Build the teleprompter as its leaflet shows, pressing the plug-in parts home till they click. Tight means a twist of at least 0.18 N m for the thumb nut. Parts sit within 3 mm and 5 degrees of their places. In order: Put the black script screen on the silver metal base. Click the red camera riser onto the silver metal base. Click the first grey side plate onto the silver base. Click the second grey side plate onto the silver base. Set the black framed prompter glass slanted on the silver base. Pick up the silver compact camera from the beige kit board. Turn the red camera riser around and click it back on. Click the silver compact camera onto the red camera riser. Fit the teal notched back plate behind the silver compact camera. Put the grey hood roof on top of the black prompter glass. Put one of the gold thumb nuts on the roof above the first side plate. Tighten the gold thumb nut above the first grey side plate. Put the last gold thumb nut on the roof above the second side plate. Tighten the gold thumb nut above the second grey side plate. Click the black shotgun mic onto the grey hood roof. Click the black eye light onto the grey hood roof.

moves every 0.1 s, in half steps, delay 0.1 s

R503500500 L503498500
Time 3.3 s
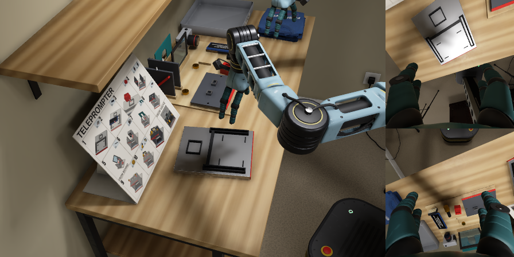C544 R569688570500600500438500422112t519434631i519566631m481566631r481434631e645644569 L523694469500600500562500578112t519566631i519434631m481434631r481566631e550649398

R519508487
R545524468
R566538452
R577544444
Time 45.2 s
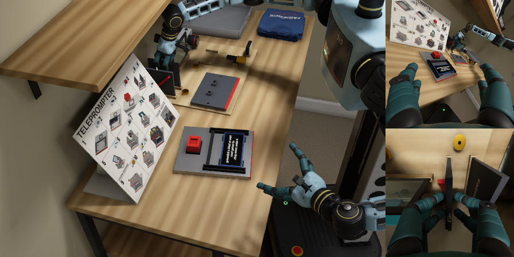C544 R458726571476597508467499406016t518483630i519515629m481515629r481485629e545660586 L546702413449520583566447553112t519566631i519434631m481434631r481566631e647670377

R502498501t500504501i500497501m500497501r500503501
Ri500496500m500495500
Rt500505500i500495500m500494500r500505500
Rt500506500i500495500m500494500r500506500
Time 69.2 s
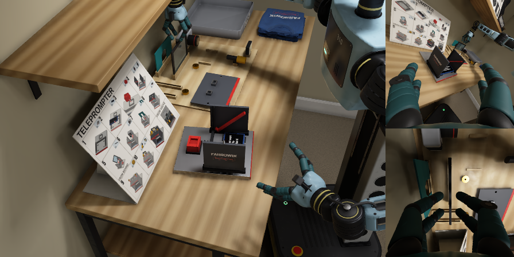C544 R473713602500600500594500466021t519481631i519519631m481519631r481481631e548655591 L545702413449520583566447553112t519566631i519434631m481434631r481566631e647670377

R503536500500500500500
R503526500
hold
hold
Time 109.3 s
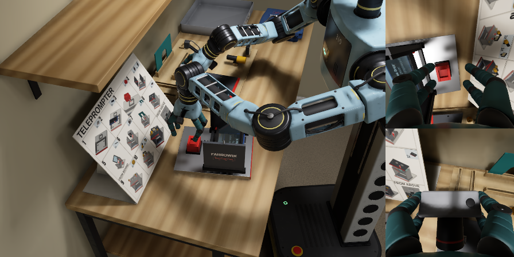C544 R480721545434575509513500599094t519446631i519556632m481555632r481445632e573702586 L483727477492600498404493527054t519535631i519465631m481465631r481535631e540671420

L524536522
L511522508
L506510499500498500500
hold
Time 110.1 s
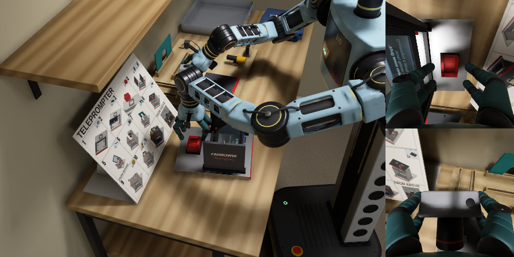C544 R480721545434575509513500599094t519446631i519556632m481555632r481445632e573702586 L487734482500600500401500516054t519535631i519465631m481465631r481535631e541675427

hold
hold
L505498496
hold
hold
L502498497
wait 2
L501518498
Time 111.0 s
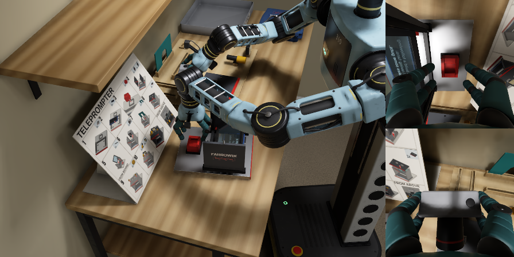C544 R480721545434575509513500599094t519446631i519556632m481555632r481445632e573702586 L487734481500600500401500516054t519535631i519465631m481465631r481535631e541675426

L502540497
L502552497
L504550498
L503534500
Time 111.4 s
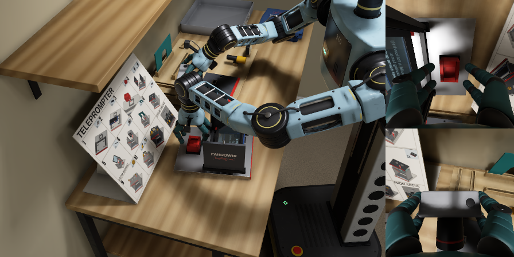C544 R480721545434575509513500599094t519446631i519556632m481555632r481445632e573702586 L487738481500600500401500516054t519535631i519465631m481465631r481535631e541677427

hold
hold
hold
hold
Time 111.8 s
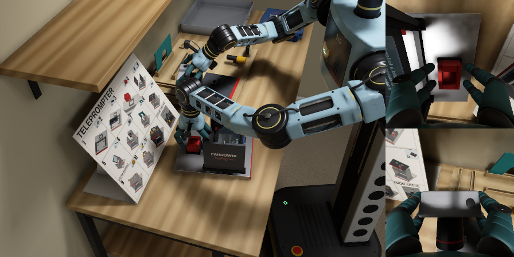C544 R480721545434575509513500599094t519446631i519556632m481555632r481445632e573702586 L487744481500600500401500516054t519535631i519465631m481465631r481535631e542679429

Ri499446493m499445492r499555492 Lt500495500i500505500m500505500r500495500
Ri499446493m499445492r499555492
Ri499446493m499445492r499555492 Lt500495500i500505500m500505500r500495500
Ri499445493m499445492r499555492 Lt500495500i500505500m500505500r500495500
Ri499445493m499445492r499555492 Lt500495500i500505500m500505500r500495500
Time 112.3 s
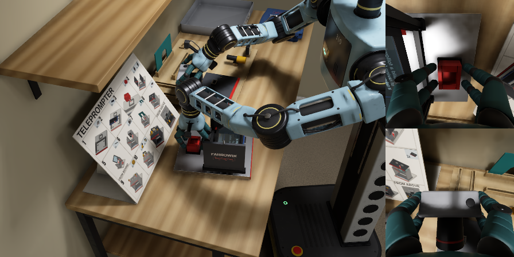C544 R480721545434575509513500599094t519446631i519556632m481555632r481445632e573702586 L487744481500600500401500516046t519531631i519469631m481469631r481531631e542679428

Ri499446493m499445492r499555492 Lt500495500i500505500m500505500r500495500
Ri499446493m499445492r499555492 Lt500495500i500505500m500505500r500495500
Ri499446493m499445492r499555492 Lt500501500i500501500m500500499r500495500
Ri499445493m499445492r499555492 Lt500489497i500518495m500518495r500483495
Ri499445493m499445492r499555492 Lt500477491i500535485m500535485r500466485
Ri499446493m499445492r499555492 L504498498t500468485i500546473m500546474r500456473
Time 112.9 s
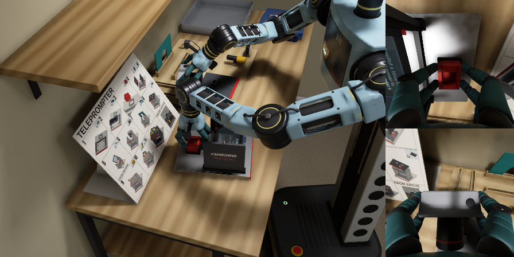C544 R480721545434575509513500599094t519446631i519556632m481555632r481445632e573702586 L487744481500600500401500516035t519525631i519474631m481474631r481525631e542679428

Ri499446493m499445492r499555492 Lt500470486
Ri499446493m499445492r499555492 L504494498r500457474
Ri499445493m499445492r499555492 L504488498
Ri499445493m499445492r499555492 L504482498
Ri499446493m499445492r499555492 L504474498
Ri499446493m499445492r499555492 L504470498
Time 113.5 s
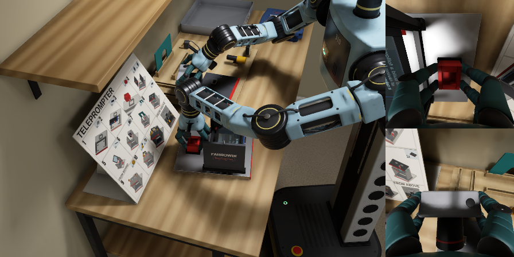C544 R480722545434575509513500599094t519446631i519556632m481555632r481445632e573702586 L487744481501600500401501516033t519524630i519475631m481475631r481524631e542679428

Ri499446493m499445492r499555492
Ri499445493m499445492r499555492
Ri499445493m499445492r499555492
Ri499446493m499445492r499555492
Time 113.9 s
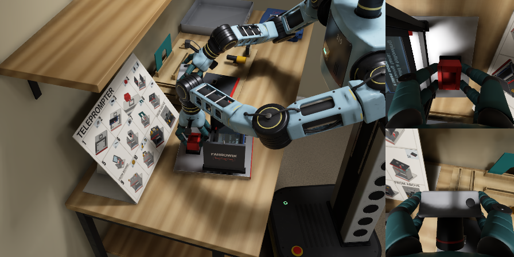C544 R480721545434575509513500599094t519446631i519556632m481555632r481445632e573702586 L487740481500600500401500516033t519524630i519475631m481475631r481524631e541677427

Ri498446493m499445492r499555492
Ri498446493m499445492r498555492 L504490498
Ri498445493m498445492r498555492 L504476498
Ri498445493m498445492r498555492 L504464498
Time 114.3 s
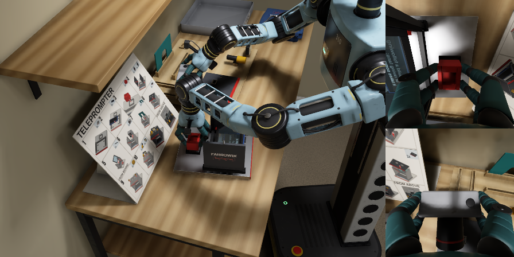C544 R480721545434575509513500599094t519446631i519556632m481555632r481445632e573702586 L487741481500600500401500516033t519524630i519475631m481475631r481524631e541677427

Ri498446493m498445492r498555492 L504458498
Ri498446493m498445492r498555492 L502460497500502500500
Ri498446493m498445492r498555492 L502462497500506500500
Ri498445493m498445492r498555492 L501468498500514500500
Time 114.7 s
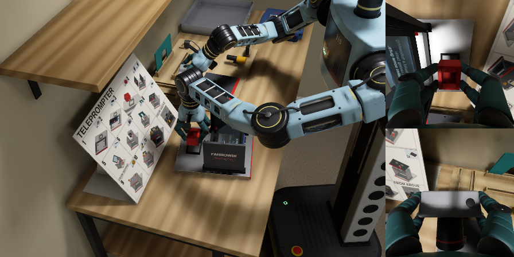C544 R480721545434575509513500599094t519446631i519556632m481555632r481445632e573702586 L487734481500600500401500516033t519524630i519475631m481475631r481524631e541675426

Rt501535499i498445493m498445492r498555492 L503476500500522500500
Ri498446493m498445492r498555492 L502484501500528500500
Ri498445493m498445492r498555492 L502492501500532500500
Rt500535499i498445493m498445492r498555492 L500496500500536500500
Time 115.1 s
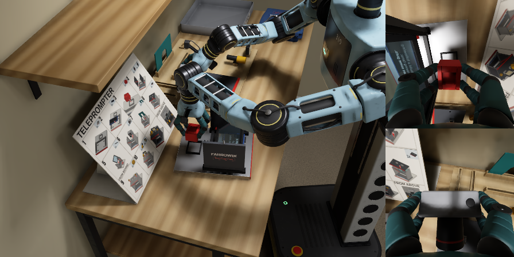C544 R480721545434575509513500599094t519446631i519556632m481555632r481445632e573702586 L487730481500600500404500527033t519524630i519475631m481475631r481524631e540673426

Ri498445493m498445492r498555492 L500500500500538500500
Ri498445493m498445492r498555492 L501500498500542500500
Ri498445493m498445492r498555492 L503500500500546500500
Ri498445493m498445492r498555492 L502500501500546500500
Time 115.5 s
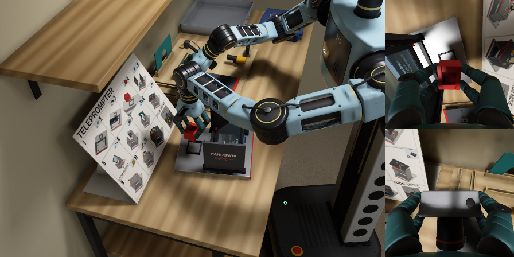C544 R480721545434575509513500599094t519446631i519556632m481555632r481445632e573702586 L486730482500600500413500549033t519524630i519475631m481475631r481524631e540672426

Ri498445493m498445492r498555492 L502500501502546501500
Ri498445493m498445492r498555492 L500500500502540501500
Ri498445493m498445492r498555492 L501500498502534501500
Ri498445493m498445492r498555492 L501502498500528500500
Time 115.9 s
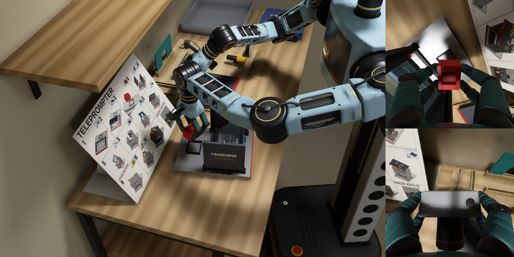C544 R480721545434575509513500599094t519446631i519556632m481555632r481445632e573702586 L486730482500600500430500571033t519524630i519475631m481475631r481524631e539671427

Ri498445493m499445492r498555492 L503502500500528500500
Ri498445493m499445492r499555492 L503500500500528500500
Ri498445493m499445492r499555492 L504500498500532500500
Ri499445493m499445492r499555492 L504500498500534500500
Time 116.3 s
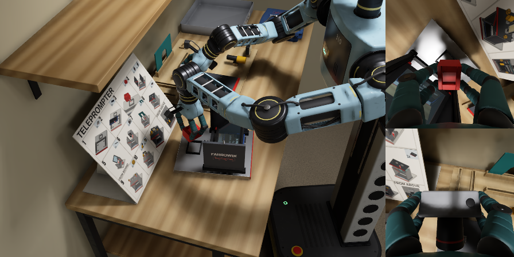C544 R480721545434575509513500599094t519446631i519556632m481555632r481445632e573702586 L486731482500600500444500583033t519524630i519475631m481475631r481524631e539671427

Ri499445493m499445492r499555492 L502502497500536500500
Ri499445493m499445492r499555492 L502502497502538501500
Ri499445493m499445492r499555492 L504502498502540501500
Ri499445493m499445492r499555492 L504502498500544500500
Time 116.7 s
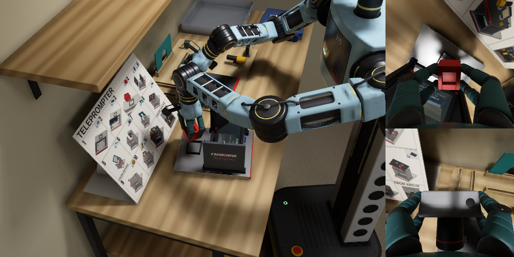C544 R480721545434575509513500599094t519446631i519556632m481555632r481445632e573702586 L486731482500600500463500593033t519524630i519475631m481475631r481524631e539671427

Ri499445493m499445492r499555492 L504504498499546502500
Ri499445493m499445492r499555492 L502504497500548500500
Ri499445493m499445492r499555492 L504504498502550501500
Ri499445493m499445492r499555492 L502504497500554500500
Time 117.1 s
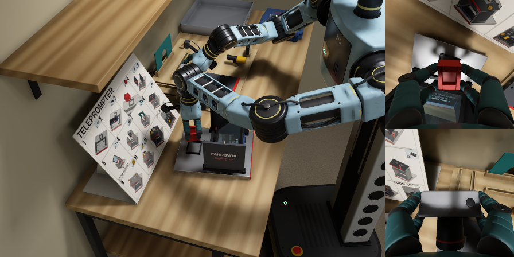C544 R480721545434575509513500599094t519446631i519556632m481555632r481445632e573702586 L486732482500600500490500600033t519524630i519475631m481475631r481524631e539671427

Ri499445493m499445492r499555492 L504504498500556500500
Ri499445493m499445492r499555492 L504504498500558500500
Ri499445493m499445492r499555492 L504504498502560501500
Ri499445493m499445492r499555492 L503504495502564501500
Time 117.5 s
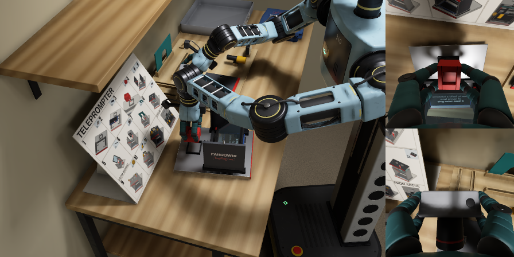C544 R480721545434575509513500599094t519446631i519556632m481555632r481445632e573702586 L486733482500600500520500598033t519524630i519475631m481475631r481524631e539670427

Ri499445493m499445492r499555492 L503506495500568500500
Ri499445493m499445492r499555492 L503506495500572500500
Ri499445493m499445492r499555492 L504506498500574500500
Ri499445493m499445492r499555492 L504506498500574500500
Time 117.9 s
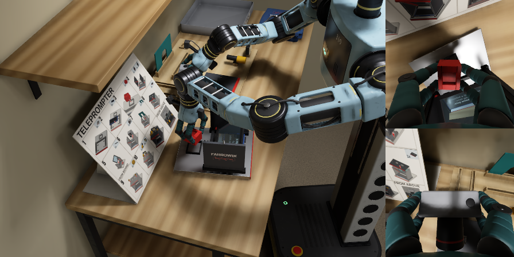C544 R480721545434575509513500599094t519446631i519556632m481555632r481445632e573702586 L486735482500600500561500579033t519524630i519475631m481475631r481524631e539670427

Ri499445493m499445492r499555492 L505506496500572500500
Ri499445493m499445492r499555492 L505506496502568501500
Ri499445493m499445492r499555492 L503506495502564501500
Ri499445493m499445492r499555492 L503506495500558500500
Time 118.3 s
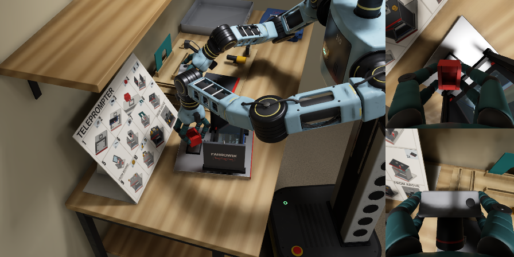C544 R480721545434575509513500599094t519446631i519556632m481555632r481445632e573702586 L487736482500600500589500545033t519524630i519475631m481475631r481524631e539670426

Ri499445493m499445492r499555492 L502506497500552500500
Ri499445493m499445492r499555492 L504504498500546500500t500472488i500545473
Ri499445493m499445492r499555492 L504504498500542500500
Ri499445493m499445492r499555492 L504502498500536500500
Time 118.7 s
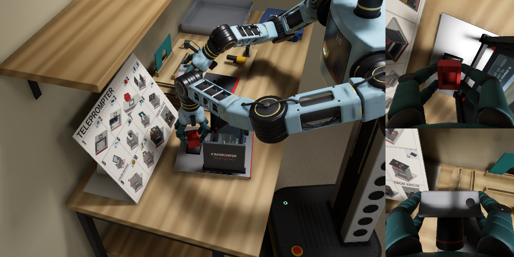C544 R480721545434575509513500599094t519446631i519556632m481555632r481445632e573702586 L487737481500600500599500513033t519524630i519475631m481475631r481524631e539670426

Ri499445493m499445492r499555492 L504502498500532500500
Ri499445493m499445492r499555492 L504502498500526500500
Ri499445493m499445492r499555492 L504502498500520500500
Ri499445493m499445492r499555492 L502502497500514500500
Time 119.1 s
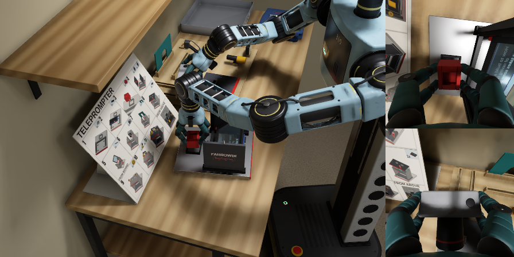C544 R480721545434575509513500599094t519446631i519556632m481555632r481445632e573702586 L487738481500600500600500492033t519524630i519475631m481475631r481524631e539670426

Ri499445493m499445492r499555492
Ri499445493m499445492r499555492 L502502497502504501500
L504504498
L504504498
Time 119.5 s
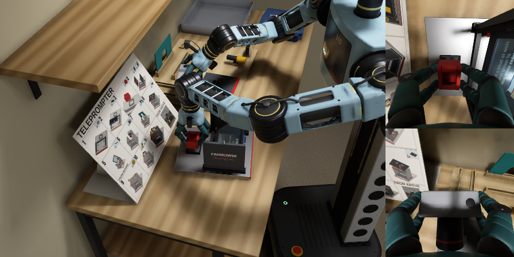C544 R480721545434575509513500599094t519446631i519556632m481555632r481445632e573702586 L487739481500600500599500485033t519524630i519475631m481475631r481524631e539670426

hold
hold
hold
L504504498499502502500
L504510498
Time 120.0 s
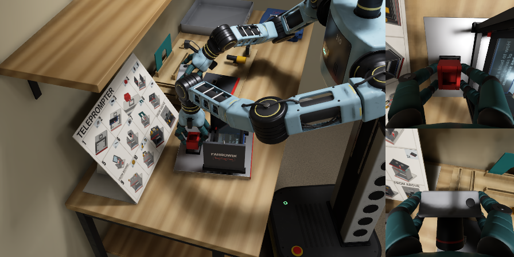C544 R480721545434575509513500599094t519446631i519556632m481555632r481445632e573702586 L487740481500600500599500485033t519524630i519475631m481475631r481524631e539671426

L504518498
L504522498499500502500
L502520497
L502516497
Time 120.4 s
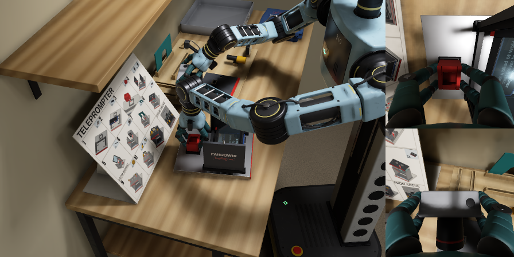C544 R480721545434575509513500599094t519446631i519556632m481555632r481445632e573702586 L487742481499600500599501484033t519524630i519475631m481475631r481524631e540672427

L504512498
L504512498
L502516497
L502520497
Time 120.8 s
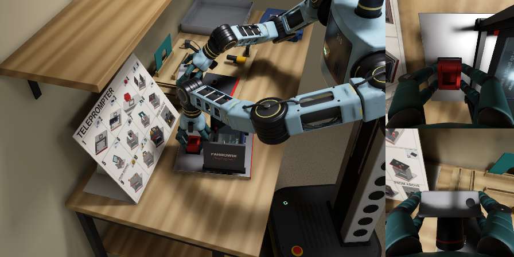C544 R480721545434575509513500599094t519446631i519556632m481555632r481445632e573702586 L487744481499600499599501484033t519524630i519475631m481474631r481524631e540672427

L502522497t500471486i500544474
L501524498500500500500
hold
hold
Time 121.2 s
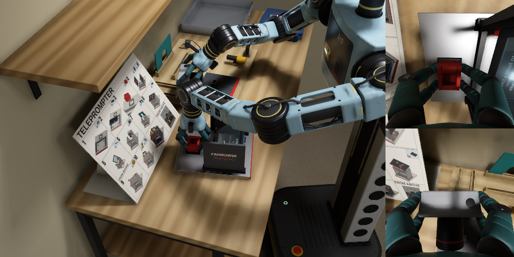C544 R481721545434575509513500599094t519446631i519556632m481555632r481445632e573702586 L487744481498600500599502484033t519524630i519475631m481475631r481523631e540673428

L502512497
L502502497
L502496497
L502492497
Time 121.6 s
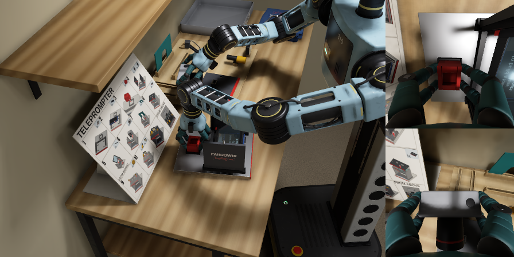C544 R480722545434575509513500599094t519446631i519556632m481555632r481445632e573702586 L487744481498600499599502484033t519524629i519475631m481475631r481524630e540673428

hold
L503492500
hold
hold
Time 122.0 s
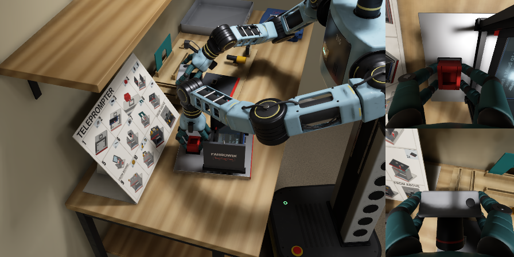C544 R480721545434575509513500599094t519446631i519556632m481555632r481445632e573702586 L487744481498600499599501484033t519524629i519475631m481475631r481524631e540672427

L501496498t500484495i500525491m500525491r500476491
Lt500499500i500500499m500500499r500499500
Lt500502500i500498500m500498500r500502500
L504494498t500504500i500496500m500496500r500504500
L504478498t500508500i500492500m500492500r500509500
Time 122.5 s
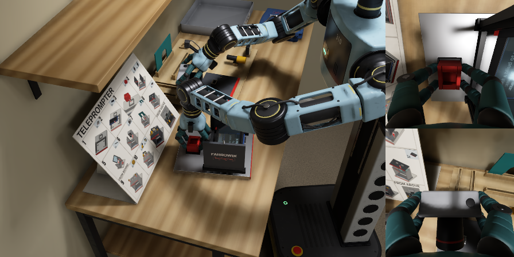C544 R480721545434575509513500599094t519446631i519556632m481555632r481445632e573702586 L487744481499600499599501484038t519527630i519473631m481472631r481527631e540672427

L504462498t500509501i500491500m500492500r500510500
L502450497t500506501i500494500m500494500r500507500
L502448497m500498500r500503500
L504462498
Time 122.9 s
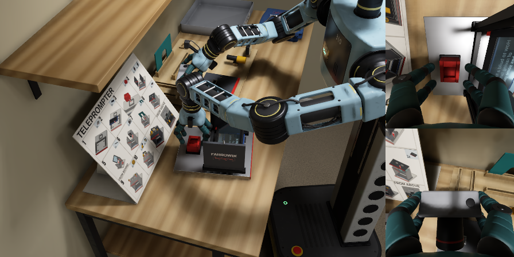C544 R480721545434575509513500599094t519446631i519556632m481555632r481445632e573702586 L487738481498600499599502484054t519535631i519465631m481465631r481535631e539670425

hold
hold
hold
L505484489506494495500t500506500i500494500m500494500r500506500e503508490
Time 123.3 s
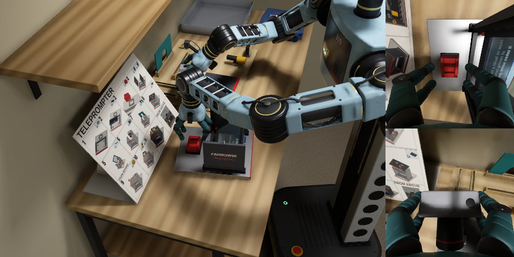C544 R480721545434575509513500599094t519446631i519556632m481555632r481445632e573702586 L487734481499600499599501484054t519535631i519465631m481465631r481535631e539668424

L511468478513486489500t500518500i500482500m500482500r500518500e504504471
L518446464517476483500t500529500i500471500m500471500r500529500
L524432453523468477500t500522501i500475500m500474500r500525500
L527420445527464473500t500514499r500516499
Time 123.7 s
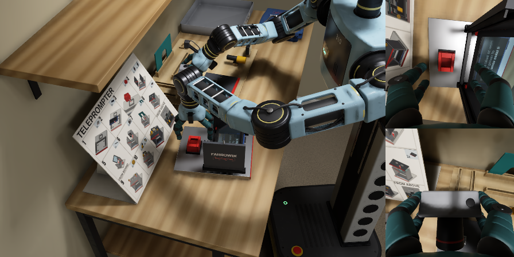C544 R480721545434575509513500599094t519446631i519556632m481555632r481445632e573702586 L489728477505600507600495494097t519558632i519445632m481445632r481555632e539668419

L530414440531460470500i500493499
L534416438531460470500
L536422440531462473500
L538434443529466476500
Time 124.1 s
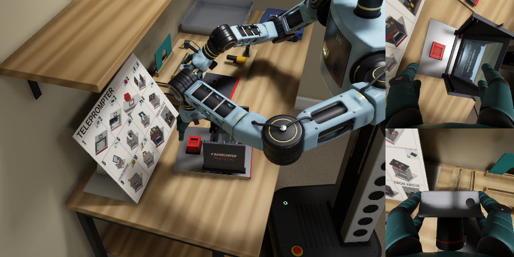C544 R480721545434575509513500599094t519446631i519556632m481555632r481445632e573702586 L494713468517595528596479515112t519566631i519434631m481434631r481565631e543666405

L537448448526472481500
L537464455522478486500
L536478459519480491500
L541486456521480495500
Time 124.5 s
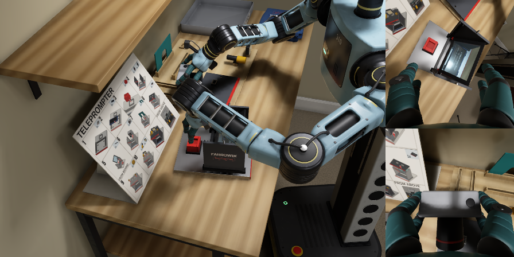C544 R480721545434575509513500599094t519446631i519556632m481555632r481445632e573702586 L500705459519587545590466527112t519566631i519434631m481434631r481566631e550667391

L549490449524478500500
L561492438532474503500
L570492429537468507500
L582494419543462509500
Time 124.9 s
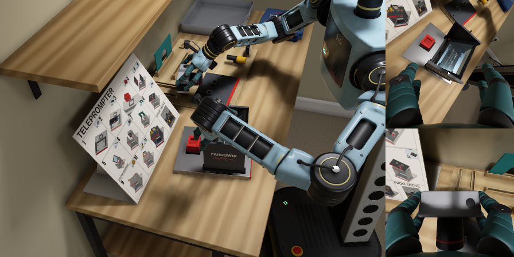C544 R480721545434575509513500599094t519446631i519556632m481555632r481445632e573702586 L509703451511579560586462534112t519566631i519434631m481434631r481566631e563669377

L590496412546458511500
L594498410547458514500
L591500413545460512500
L581502420541460512500e637384497
